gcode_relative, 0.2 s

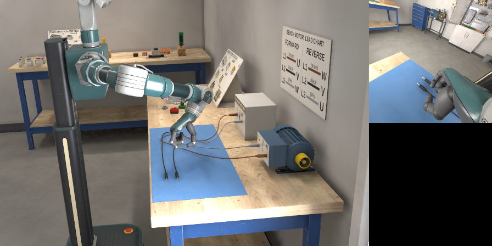R 408 -404 914, 9 -34 -94, -96 -26 1, 7, tips 18 31 106, 18 63 108, 6 43 74, -10 40 66, -21 39 59. Base. Camera 300 -1788 1502, 8 94 -33, 99 -9 -4

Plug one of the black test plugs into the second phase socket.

G91 G1 X-23.2 Y3.2 Z-15.4 A0.0 B0.5 C-8.0 S7.3
